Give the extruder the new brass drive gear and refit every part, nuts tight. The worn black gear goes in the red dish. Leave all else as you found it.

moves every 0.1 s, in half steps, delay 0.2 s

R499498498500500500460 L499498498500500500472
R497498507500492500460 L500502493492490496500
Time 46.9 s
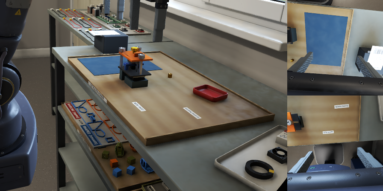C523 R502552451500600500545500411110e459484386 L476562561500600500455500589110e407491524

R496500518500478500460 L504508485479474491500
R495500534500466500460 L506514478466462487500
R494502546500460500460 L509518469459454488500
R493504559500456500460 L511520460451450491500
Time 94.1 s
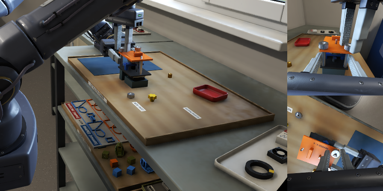C523 R487579512500600500417500556026e490518434 L494587514545513412411500455065e420520548

R498498497500550500500
R498498497500600500500
R499498498500620500500e488486501
R499500498500622500500
R499498498502622499500
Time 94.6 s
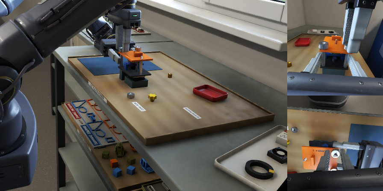C523 R487579512500600500451500587026e488516434 L494587514545513412411500455065e420520548

R499498498502620499500
R499498498500622500500
R499498496500622500500
R498498497500622500500e484488505
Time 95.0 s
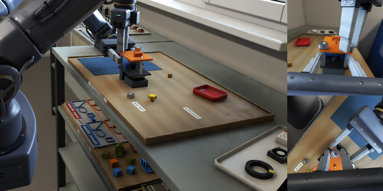C523 R487579512500600500537500593026e485512434 L494587514545513412411500455065e420520548

R499498498500622500500
R500498497500620500500
R499498498500620500500
R499500498500622500500
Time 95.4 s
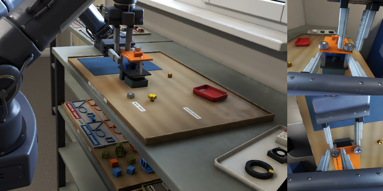C523 R487579512500600500596500528026e480509435 L494587514545513412411500455065e420520548

R499498498500620500500
R500498497502620499500
R500498497502620499500e484488505
R498498497500624500500
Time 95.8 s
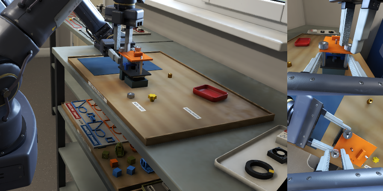C523 R487579512500600500582500443026e475505436 L494587514545513412411500455065e420520548

R498498497500624500500
R499498498500620500500
R500498497500620500500
R500500497502622499500
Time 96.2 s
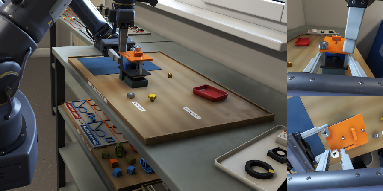C523 R487579512500600500507500400026e470502438 L494587514545513412411500455065e420520548

R499498498502624499500
R499498498500624500500
R499498498500622500500
R498500497500620500500e480498510
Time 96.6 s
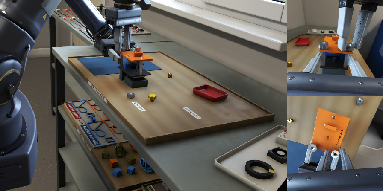C523 R487579512500600500419500442026e462499441 L494587514545513412411500455065e420520548

R498498497500612500474
R500498497500570500500
R499498498502526499500
R500500497
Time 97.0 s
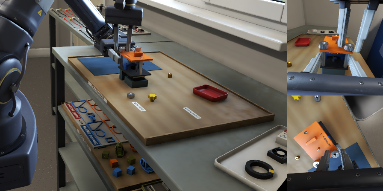C523 R487579512500600500400500510026e459499442 L494587514545513412411500455065e420520548

hold
hold
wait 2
R500498497500450500500
R500498497500400500500
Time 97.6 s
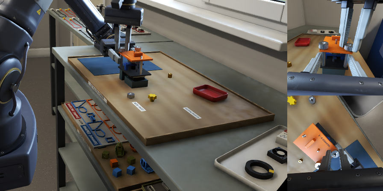C523 R487579512500600500401500514019e458499442 L494587514545513412411500455065e420520548

R500498497500380500500
R500498497500378500500
R500498497500380500500
R500498497500378500500
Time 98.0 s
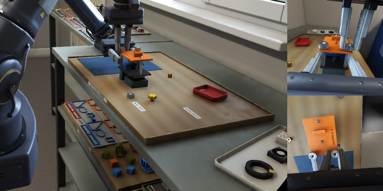C523 R487579512500600500421500439019e463499440 L494587514545513412411500455065e420520548

R500498497500380500500
R500500497500380500500
R500500497500380500500e533516491
R500498497500378500500
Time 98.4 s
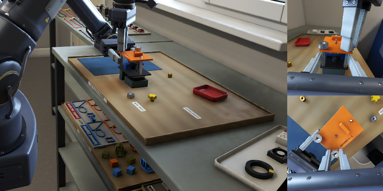C523 R487579512500600500487500401019e467501439 L494587514545513412411500455065e420520548

R500500497500380500500
R499500498500380500500
R499500498500378500500
R499500498500380500500
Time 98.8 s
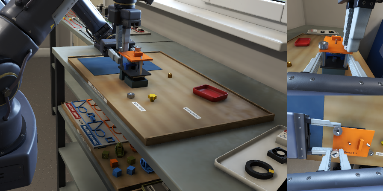C523 R487579512500600500570500429019e473503437 L494587514545513412411500455065e420520548

R500498497500380500500e528520494
R500498497500376500500
R500500497500380500500
R499500498500380500500
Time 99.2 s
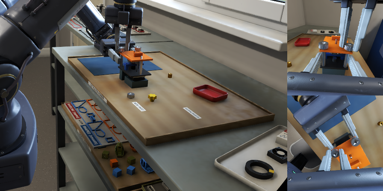C523 R487579512500600500599500511019e478507435 L494587514545513412411500455065e420520548

R499500498500378500500
R499498498500380500500
R499500498500378500500e523526498
R500500497500378500500
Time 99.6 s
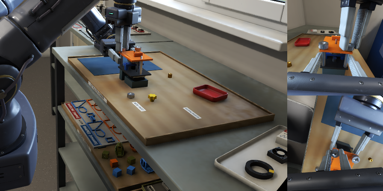C523 R487579512500600500544500590019e484511434 L494587514545513412411500455065e420520548

R500500497500378500500
R499500498500378500500
R499500498500378500500
R499500498500386500510e518524502
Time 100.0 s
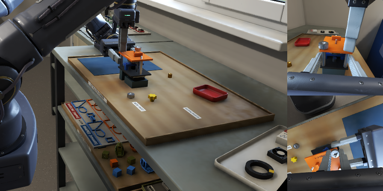C523 R487579512500600500468500595019e487515434 L494587514545513412411500455065e420520548

R500500497500428500507
R500500497500474500500
R498498497
hold
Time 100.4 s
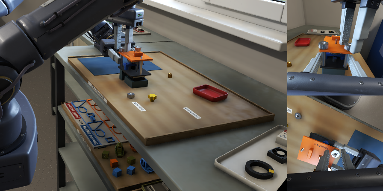C523 R488579512500600500417500556029e490519434 L494587514545513412411500455065e420520548

hold
hold
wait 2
R499500498500550500500
R499500498500600500500
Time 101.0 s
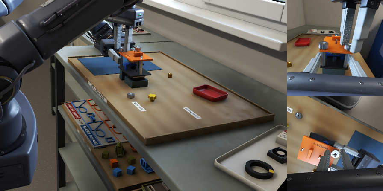C523 R487579512500600500417500556026e490519434 L494587514545513412411500455065e420520548

R499498498500622500500
R499496498500620500500
R500498497502622499500e486484501
R500498497502620499500
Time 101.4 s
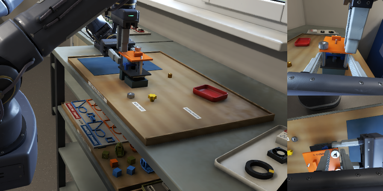C523 R487579512500600500471500596026e488515434 L494587514545513412411500455065e420520548

R500500497500620500500
R499498498500622500500
R499498498500624500500
R498498497500620500500e485488506
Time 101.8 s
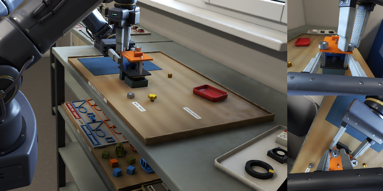C523 R487579512500600500566500575026e482510434 L494587514545513412411500455065e420520548

R498498497500620500500
R499498498500622500500
R499498498500622500500
R500498497500622500500
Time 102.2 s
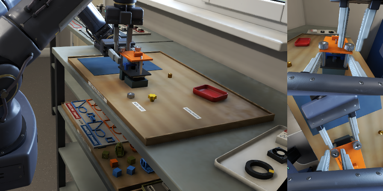C523 R487579512500600500600500495026e478507435 L494587514545513412411500455065e420520548

R500498497500622500500
R499498498500622500500
R498498497502622499500e480490507
R499500498502622499500
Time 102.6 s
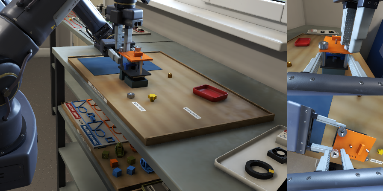C523 R487579512500600500568500426026e474504437 L494587514545513412411500455065e420520548

R500500497500622500500
R499498498500622500500
R500498497500620500500
R499498496502620499500
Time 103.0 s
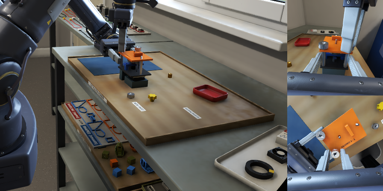C523 R487579512500600499484499401026e469502438 L494587514545513412411500455065e420520548

R499498498502622499500
R499498498500622500500
R499498498500620500500
R498498497500614500474e480496510
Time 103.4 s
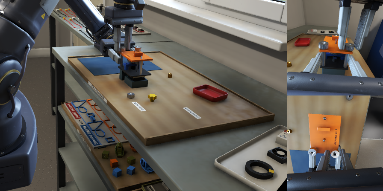C523 R487579512500600500413500451026e462499440 L494587514545513412411500455065e420520548

R498500497500570500500
R500500497500528500500
hold
hold
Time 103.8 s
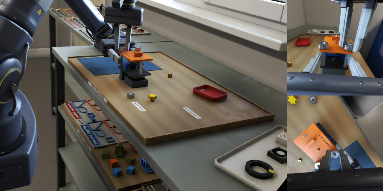C523 R487579512500600500401500514019e458499443 L494587514545513412411500455065e420520548

hold
R500498497500450500500
R500498497502400499500
R500498497500380500500
R500498497500380500500
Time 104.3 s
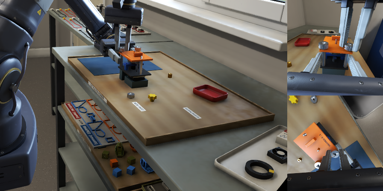C523 R487579512500600500401500490019e460499441 L494587514545513412411500455065e420520548

R500498497500378500500
R500498497500376500500
R500498497501378502500
R499498498500378500500e535516490
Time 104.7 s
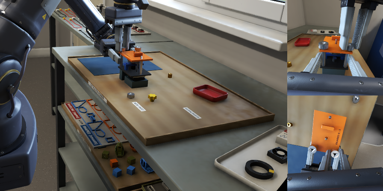C523 R487579512500600500436500423019e464500440 L494587514545513412411500455065e420520548

R499498498500376500500
R500498497500380500500
R499500498500382500500
R500500497500378500500
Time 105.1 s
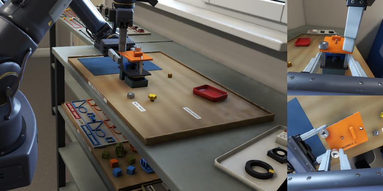C523 R487579512500600500532500405019e472503437 L494587514545513412411500455065e420520548

R500498497500378500500
R500498497500380500500
R500498497500380500500
R499498498500380500500
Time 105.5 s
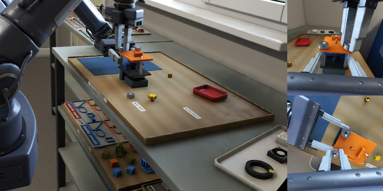C523 R487579512500600500590500456019e476505436 L494587514545513412411500455065e420520548

R499498498500380500500e528524497
R499498498500376500500
R500498497500376500500
R500498497500376500500
